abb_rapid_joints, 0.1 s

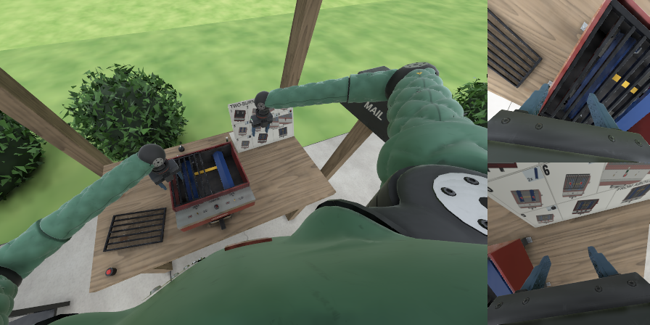R joints 77 58 -103 103 76 -68 49, 723 -365 207, 0 0 -100, -1 -100 0, 72. L joints 37 44 -61 122 52 -97 84, 578 151 209, 1 0 -100, 33 -94 0, 74. Torso joints 945. Base. Head -21 56. Camera 130 -31 892, 52 -20 -83, -36 -93 0
T_ROB_R: MoveAbsJ [77.3,57.7,-103.4,102.8,76.3,-68.0,49.4], vmax, fine, tool0;
T_ROB_R: g_MoveTo 71.7;
T_ROB_L: MoveAbsJ [37.1,43.9,-61.3,121.5,52.5,-97.3,84.5], vmax, fine, tool0;
T_ROB_L: g_MoveTo 73.9;
Set_torso [945.0];
Set_base [0.0,0.0,0.0];
Set_head [-21.3,55.5];

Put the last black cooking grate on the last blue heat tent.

T_ROB_R: MoveAbsJ [77.3,57.5,-103.5,102.6,76.4,-68.1,49.3], vmax, fine, tool0;
T_ROB_L: MoveAbsJ [32.5,48.9,-57.2,124.0,52.8,-95.8,94.8], vmax, fine, tool0;
Set_base [-0.1,0.0,-0.1];
Set_head [-21.2,55.5];
